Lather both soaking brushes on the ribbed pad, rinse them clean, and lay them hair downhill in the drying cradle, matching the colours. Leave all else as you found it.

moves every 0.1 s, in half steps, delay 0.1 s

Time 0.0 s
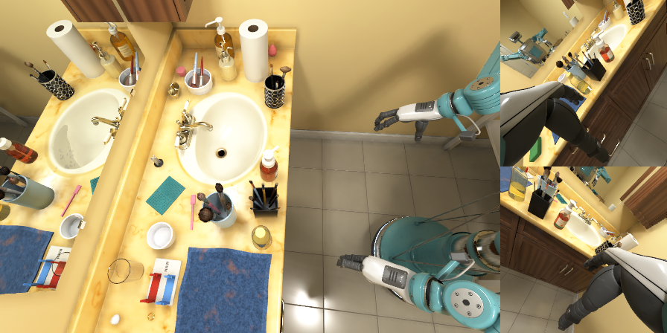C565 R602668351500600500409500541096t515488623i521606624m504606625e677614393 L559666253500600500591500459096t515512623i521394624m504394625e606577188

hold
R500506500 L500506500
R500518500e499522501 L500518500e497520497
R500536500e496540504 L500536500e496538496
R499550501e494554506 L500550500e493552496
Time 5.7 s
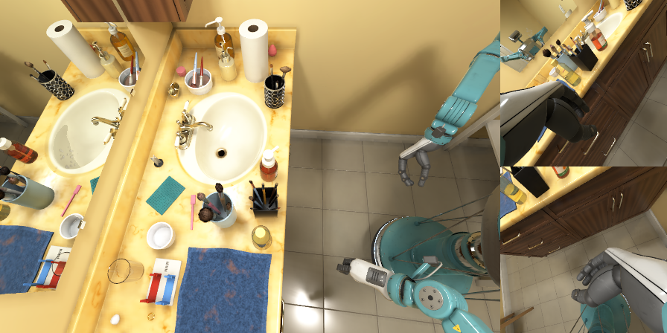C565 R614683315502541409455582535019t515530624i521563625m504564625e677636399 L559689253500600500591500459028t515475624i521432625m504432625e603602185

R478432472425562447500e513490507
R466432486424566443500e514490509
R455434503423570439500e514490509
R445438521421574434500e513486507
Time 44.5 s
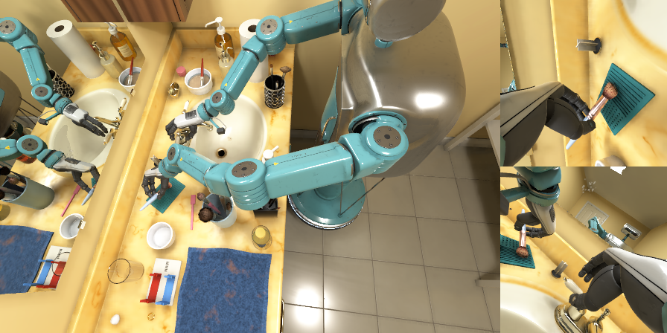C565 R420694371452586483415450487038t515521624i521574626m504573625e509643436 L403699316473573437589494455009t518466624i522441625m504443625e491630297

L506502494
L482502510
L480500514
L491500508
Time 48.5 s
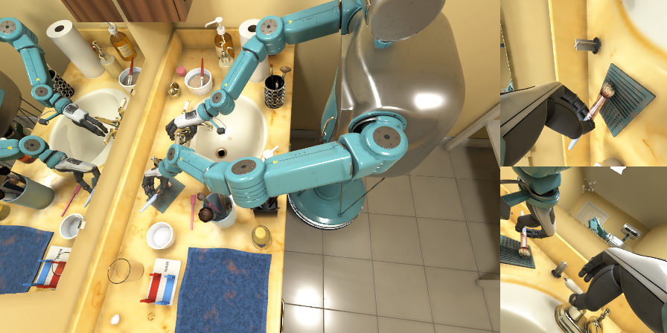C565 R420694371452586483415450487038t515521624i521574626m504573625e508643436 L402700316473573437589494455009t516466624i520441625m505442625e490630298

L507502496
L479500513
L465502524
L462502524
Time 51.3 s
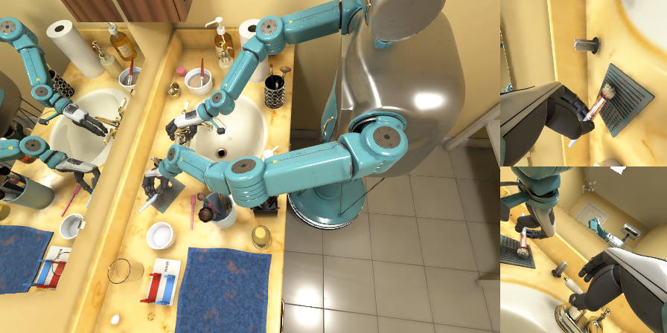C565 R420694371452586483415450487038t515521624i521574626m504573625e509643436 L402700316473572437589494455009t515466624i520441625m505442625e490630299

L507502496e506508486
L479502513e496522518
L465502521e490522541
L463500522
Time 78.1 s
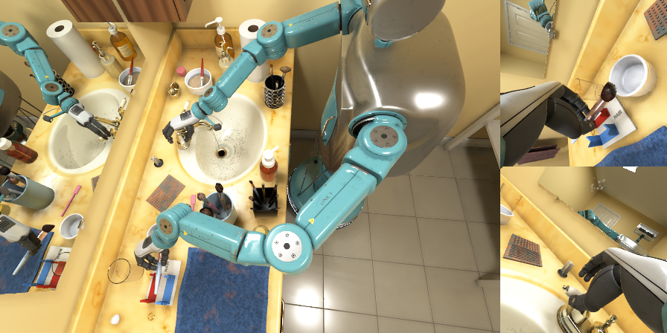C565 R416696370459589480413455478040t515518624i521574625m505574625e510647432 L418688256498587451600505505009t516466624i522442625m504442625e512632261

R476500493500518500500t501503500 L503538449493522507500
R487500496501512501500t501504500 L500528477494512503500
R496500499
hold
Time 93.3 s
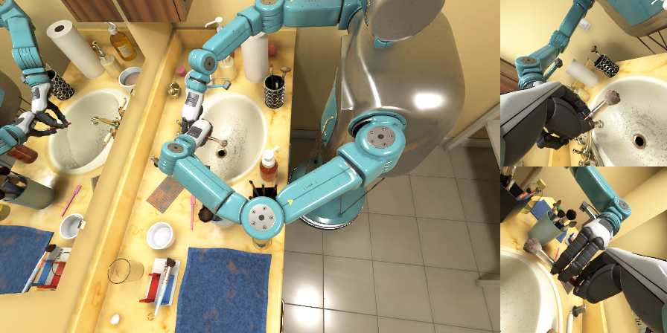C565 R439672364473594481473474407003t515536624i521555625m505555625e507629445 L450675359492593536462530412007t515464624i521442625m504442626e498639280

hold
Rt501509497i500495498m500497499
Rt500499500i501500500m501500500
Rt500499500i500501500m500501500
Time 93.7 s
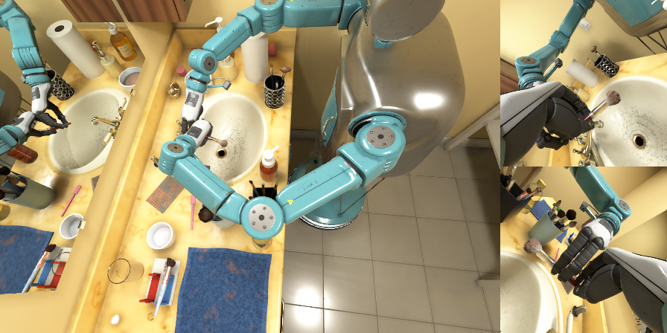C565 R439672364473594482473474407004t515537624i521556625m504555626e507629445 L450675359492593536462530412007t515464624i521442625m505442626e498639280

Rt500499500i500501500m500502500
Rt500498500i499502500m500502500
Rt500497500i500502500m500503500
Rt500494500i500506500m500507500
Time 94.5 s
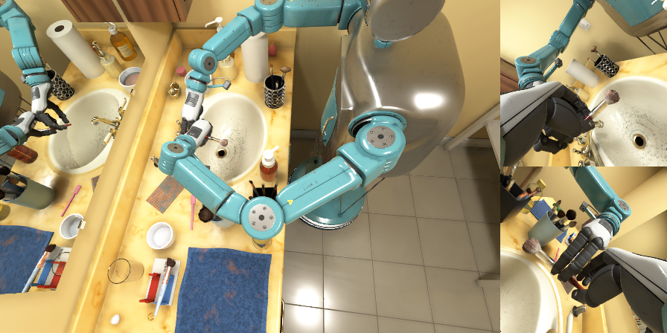C565 R439672364473594481473474407019t515530624i521563625m504564626e507629445 L450675359492593536462530412007t516464624i520442625m505442626e498639280

hold
Rm500500499 Lt500483494
hold
R506486503
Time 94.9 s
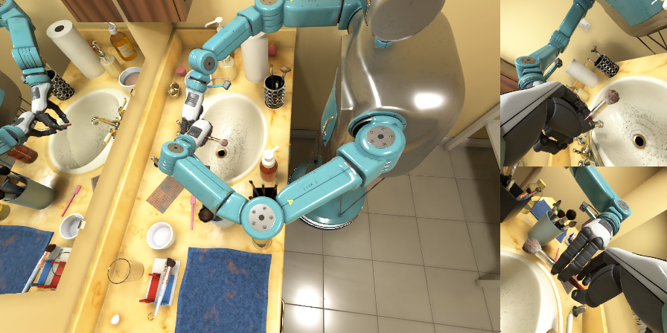C565 R439672364473594481473474407020t515529624i521564625m504564626e507629445 L450675359492593536462530412007t516464624i520442625m505442626e498639280

R513460507
R517442511
R517440511
R513456510 L503504492497492503500
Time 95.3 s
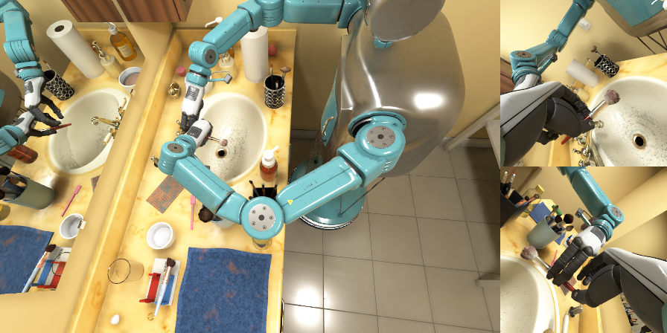C565 R441664365473594482473474407020t515529624i521564625m504564625e508625448 L450675359492593536462530412007t516465624i520442625m505442626e498639280

R507478504 L509514477490478507500
L509522463484464510500e539478437
L502526451480452514500e544472434
L486528443477446517500e541472445
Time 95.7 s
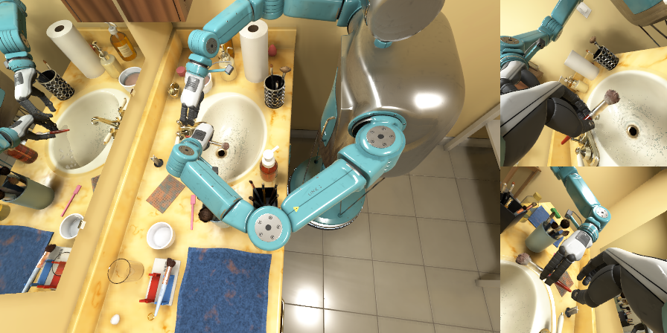C565 R443658366473594481473474407020t515529624i521564625m504564625e509621451 L451678354483595527475523406007t516465624i520442625m505442626e503637272

L469528443474444517500
L449526443473442515500
L430524443473442515500
L415518446474442517500
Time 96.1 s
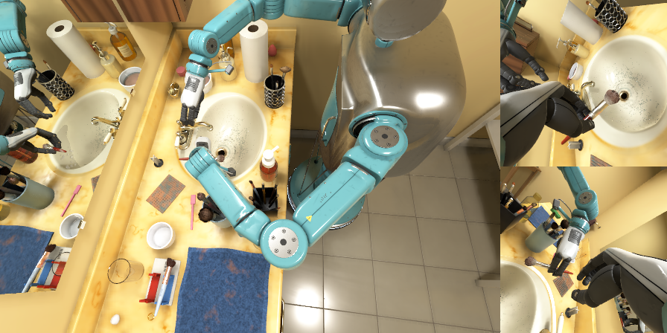C565 R443658366473594481473474407020t515529624i521564625m504564625e509621451 L444684341466594499513504401007t516465624i520442625m505442626e508631265

L406512450476440518500
L403506456479440518500
L401504457479440518500
L404508460479440518500e453506575
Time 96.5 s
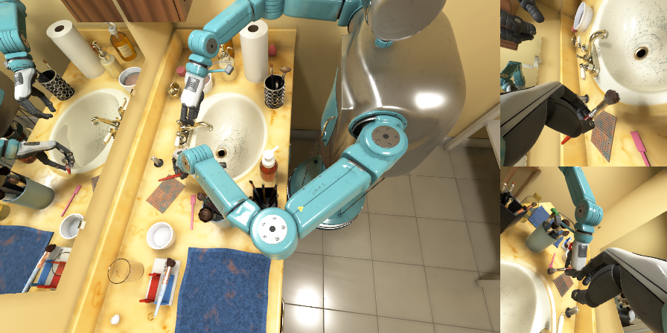C565 R443659366473594482473474407020t515529624i521564625m504564625e509621451 L425686329462587468554492416007t516465624i520442625m505442626e503630272

L404512463480440520500
L418520471484448518500
L444536480489464514500
L469538488491478508500
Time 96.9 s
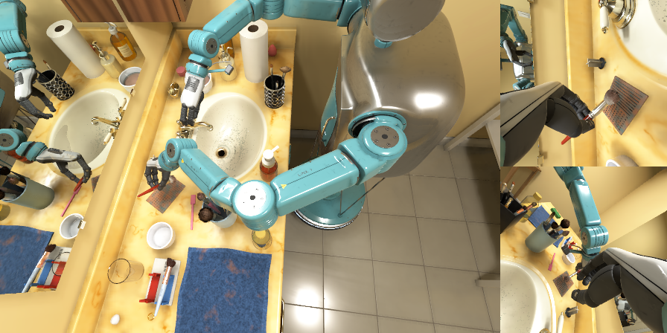C565 R443659366473594482473474407020t515529624i521564625m504564625e509621451 L406688320471577443584492446007t516465624i520442625m505442626e494633288

L486522494
hold
hold
Lt499483494i500511496
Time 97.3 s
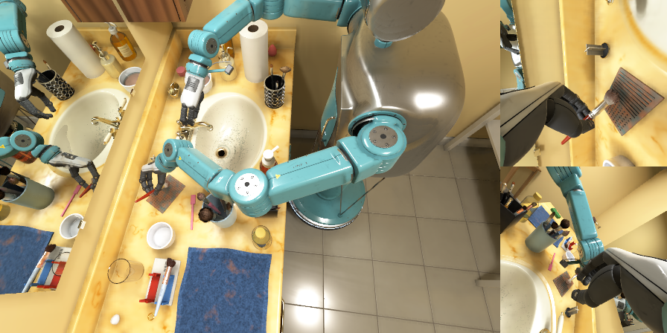C565 R443658366473594482473474407020t515529624i521564625m504564625e509621451 L402693319474573437589493455007t516465624i520442625m505442626e492637295

hold
hold
Le497482503
Le496468507
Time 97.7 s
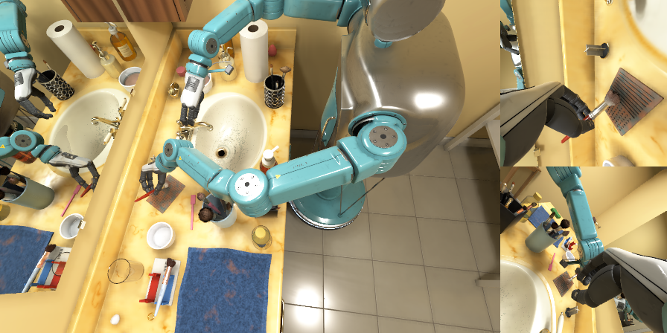C565 R443659366473594481473474407020t515529624i521564625m504564625e509621451 L402693319474573437589493454007t515465624i521442625m505442626e492637295

Le496464510
Le494468511
L500500500e494466514
Le496466516
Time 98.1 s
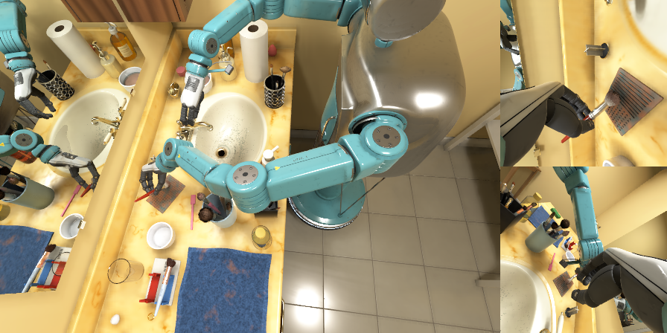C565 R443659366473594481473474407020t515529624i521564625m504564625e509621451 L402693319473573437589493454007t515465624i521442625m505442626e491630297

Le497470517
hold
hold
hold
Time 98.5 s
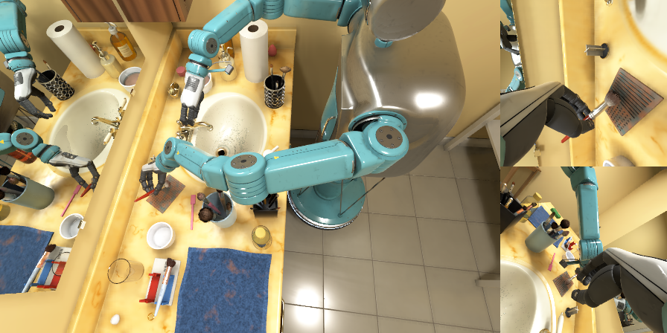C565 R443658366473594481473474407020t515529624i521564625m504564625e509621451 L402693319473573437589493454007t515465624i521442625m505442626e490624300

hold
hold
L500508500500504497500
L501518501499506496500
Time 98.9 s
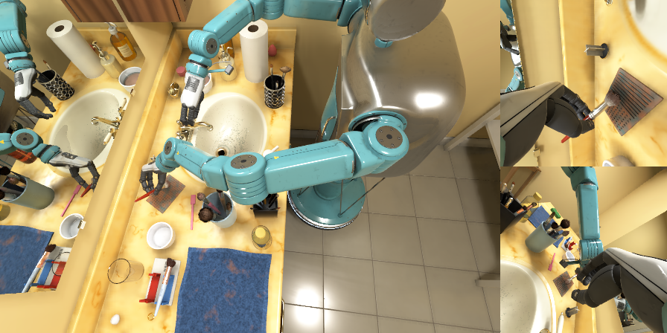C565 R443659366473594481473474407020t515529624i521564625m504564625e509621451 L402693319474573437589493454007t515465624i521442625m505442626e490624300

L500520500499504496500e501516499
L500516500e500520497
L500512497
L499510496
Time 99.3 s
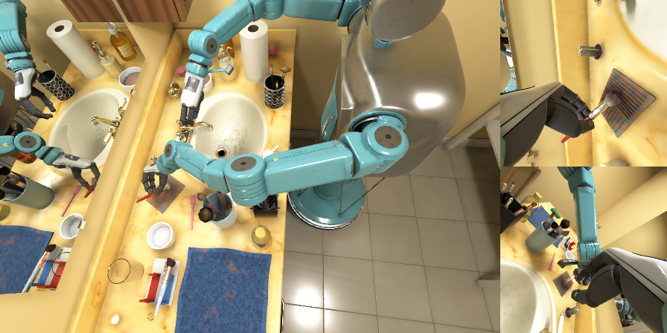C565 R443659366473594481473474407020t515529624i521564625m504564625e509621451 L402697319474574438587490452007t515465624i521442625m505442626e490628300

hold
hold
Lt501482494m499507497
hold
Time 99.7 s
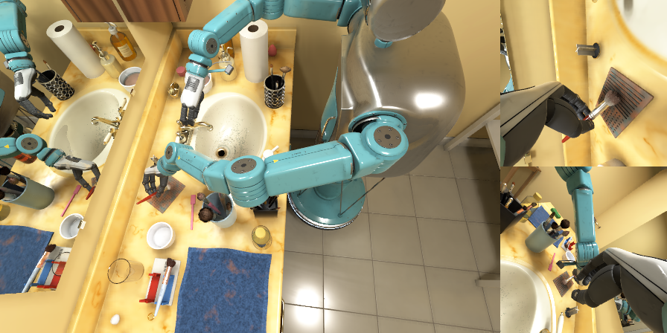C565 R443658366473594481473474407020t515529624i521564625m504564625e509621451 L402698318474574438587491452007t515465624i521443625m505442626e490629300

hold
hold
R490518510497518497500t500494500i500506500m500506500e504488510 L491500506
R479536521496538496500t500491500i500509500m500509500 L483500508
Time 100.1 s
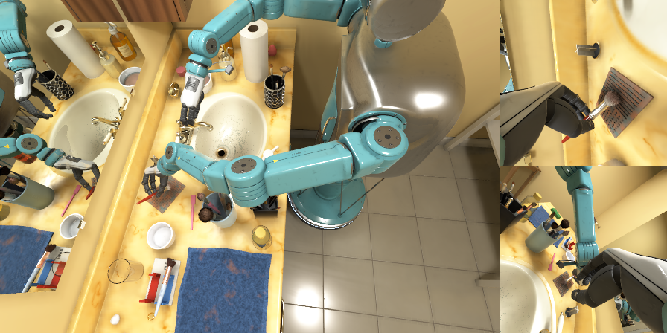C565 R443659366473594481473474407020t515529624i521564625m504564625e509621451 L402698318474574438587490452008t515465624i521443625m503442626e490629300

R469548525494548494500 L473502515
R460554520494554491500 L472500517
R453560512492556489500 L493500504
R448562507487558490500 L521502487
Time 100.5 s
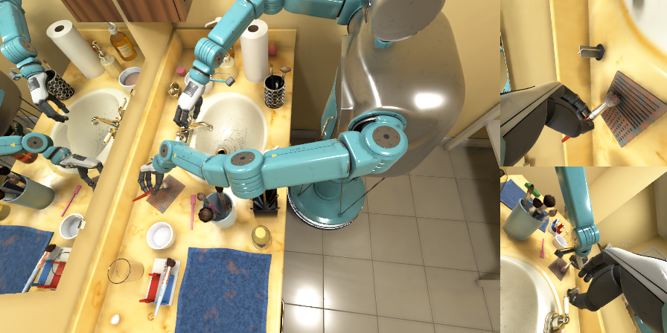C565 R436668371472595487444473422037t515521624i521573625m504572625e509617450 L397698321474574438587490452008t514465624i521443625m503442626e489632306

R449562503484560496500 L535500476
R453560498482560501500 L538500476
R463556497477556508500 L537500478
R472550497476554515500 L533502482
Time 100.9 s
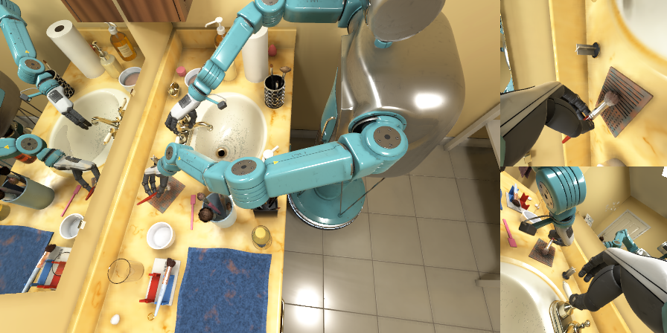C565 R426681372471595489416470455037t515520624i521573626m504573625e507623440 L403698317473574438587491452007t515465624i521443625m503442626e490629298

R477548497479542518500e506592477 L507500496e501492496
R479546496484528515500e511586475 L479500513e491502531
R486532500493516510500 L463502522
L462502524
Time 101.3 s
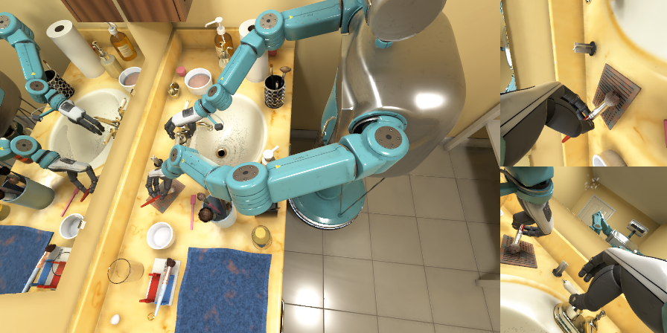C565 R420691371458590485411456487038t515520624i521573626m504573625e508641435 L405698316474574438587491452008t514465624i521443625m503442626e491627296

R500500500 L463500522
L467500518
L493500504
L521500487
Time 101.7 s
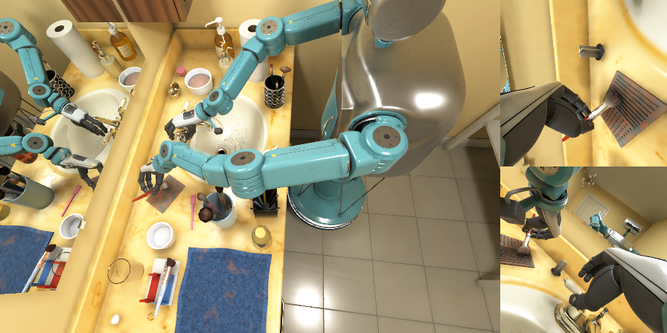C565 R420693371456589486412454490038t515520624i521573626m504573625e508643434 L397699321474574438587490452008t514465625i521443625m503442626e489632307

L535500476
L538502476
L537502478e510478456
L531502480
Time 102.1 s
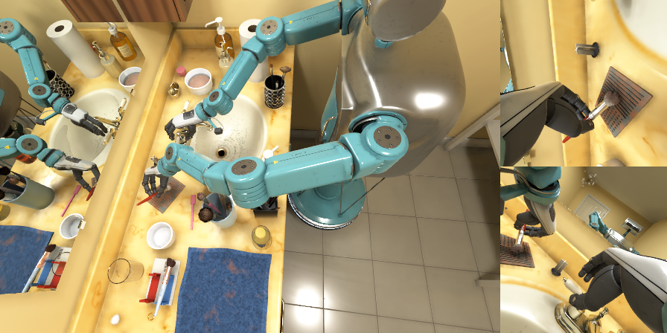C565 R420693371456589486412454490038t515520624i521573626m504573625e508643434 L403699317474574438587491452008t514465625i521443625m503442626e490629298

L506500494
L480502511
L465502524
L462500524
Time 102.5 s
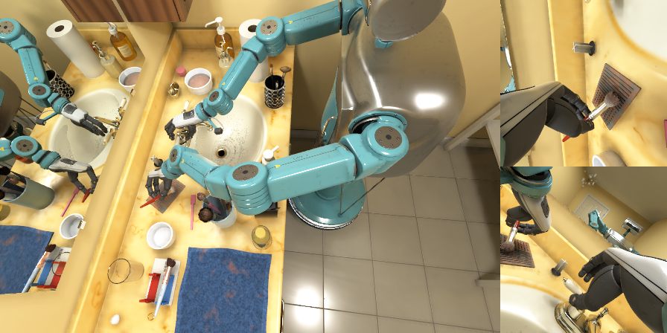C565 R420693371456589486412454490038t515520624i521573626m504573625e508643434 L405699316474574438587491452008t514465625i521443625m503442626e491628296

L463500522t503481493i500508497
L467502518
L491500506
L521500487
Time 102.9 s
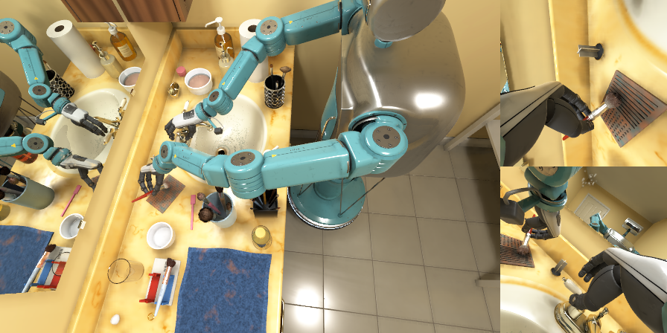C565 R420693371456589486412454490038t515520624i521573626m504573625e508643434 L397699321474574438587490452008t514465624i522443625m503442626e489632307

L535500476
L538502476e509476452
L537502478
L533502479t501483494i499511496
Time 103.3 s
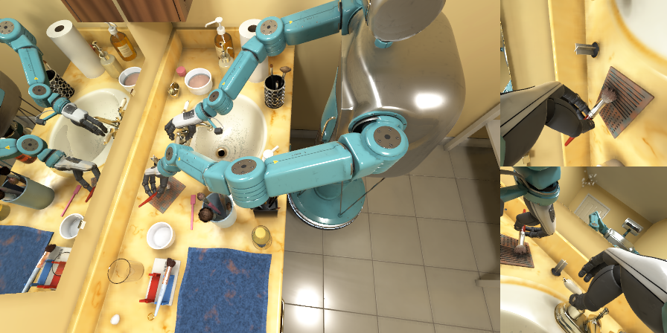C565 R420693371456589486412454490038t515520624i521573626m504573625e508643434 L403699317473574438587491452007t516464624i522442625m503442626e490629298

L507502493e504510484
L480502511
L465502524
L460500525
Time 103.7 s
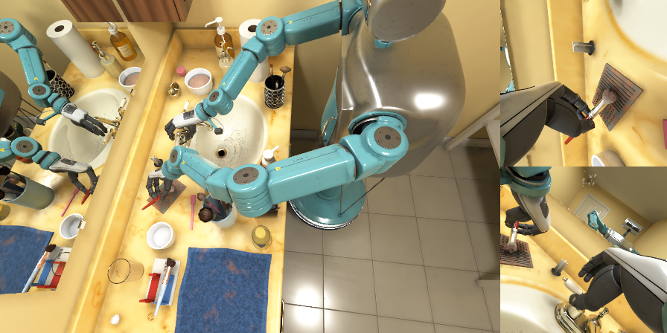C565 R420693371456589486412454490038t515520624i521573625m504573625e508643434 L405699316474574438587491452007t515465624i522443625m503442626e491629295

L462500521
L467500518
L493500504
L520500489
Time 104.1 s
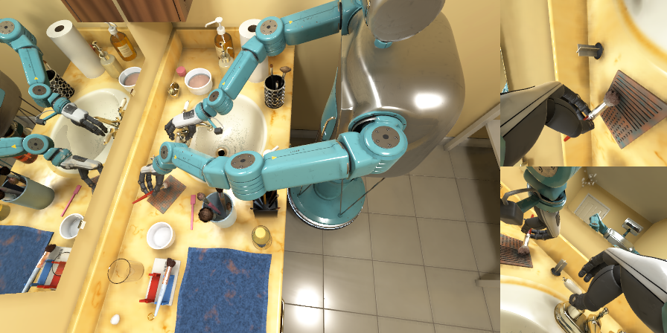C565 R420693371456589486412454490038t515520624i521573626m504573625e508643434 L397699320474574438587490452008t515465624i522443625m503442626e489633306

L535500476
L538502476
L537502478
L533502479e510484465
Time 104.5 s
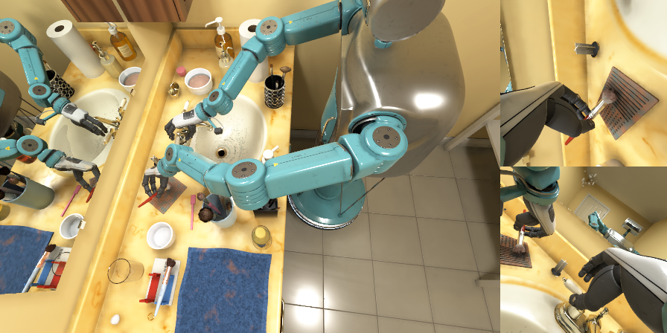C565 R420693371456589486412454490038t515520624i521573625m504573625e508643434 L403699317473574438587491452007t516465624i522442625m503443626e490630297

L507502493t500482493m501506497
L482500510
L480502514
hold
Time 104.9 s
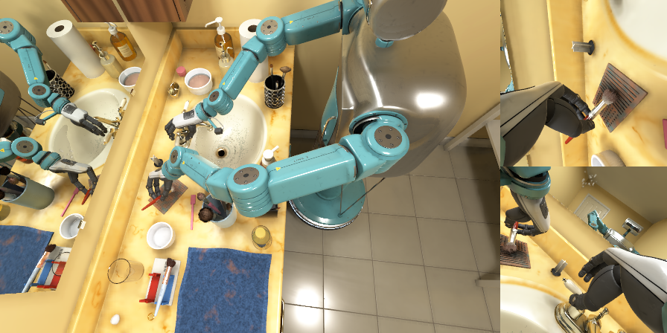C565 R420693371456589486412454490038t515520624i521573625m504573625e509643434 L405699316474574438587491452008t515465624i522443625m504442626e491629295

L499500501
hold
L499500501
L493500504
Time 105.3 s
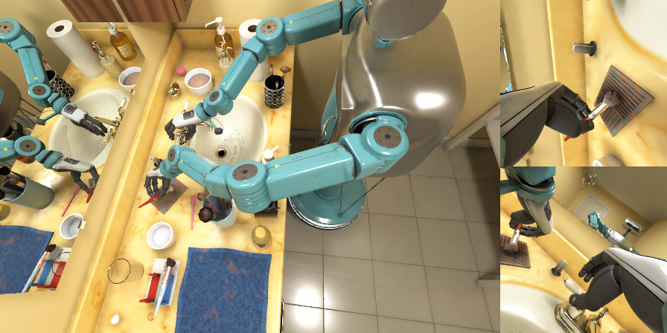C565 R420693371456589486412454490038t515520624i521573626m504573625e509643434 L404699316474574438587490452008t514465624i522443625m504442626e491630297

L487500510
L476500515
L472502517i498508497m501508496
L493502504
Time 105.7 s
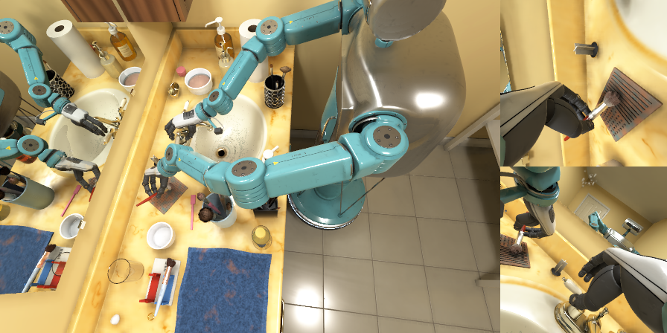C565 R420693371456589486412454490038t515520624i521573626m504573625e509643434 L401699318474574438587490452008t514465624i522443625m504442626e490631301

L521500487
L537500478
L538502476i500510496
L538502476e510484456
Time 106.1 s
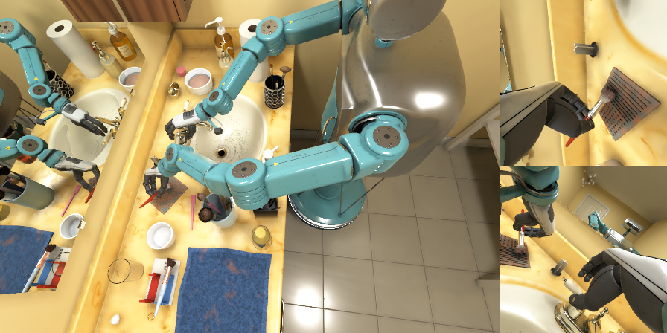C565 R420693371456589486412454490038t515520624i521573625m504573625e509643434 L403699317474574438587491452007t516464624i520442625m504443625e491630297

L533502479e510484465
L506500494
L477500511
L463502522
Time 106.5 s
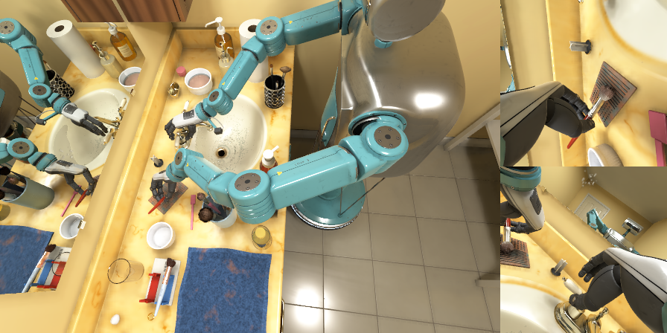C565 R420693371456589486412454490038t515520624i521573626m504573625e508643434 L409700313474574438587491452007t516464624i521441625m504443625e492628291

L462502524
L465500524
L469498520
L493500504
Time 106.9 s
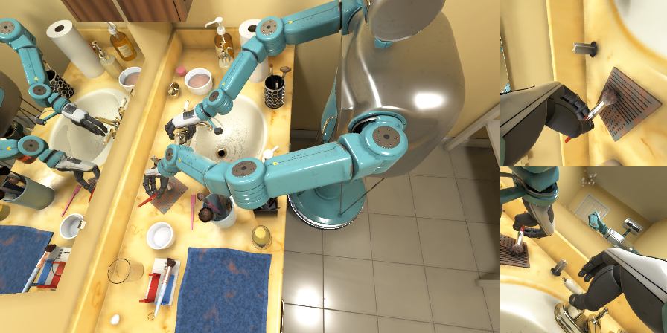C565 R419693371456589486412454490038t515520624i521573626m504573625e508643434 L401700318474574438587490452007t515464624i521442625m504442626e490631300

L520500486
L535502476
L538500476e510482453
L537502478e512482458
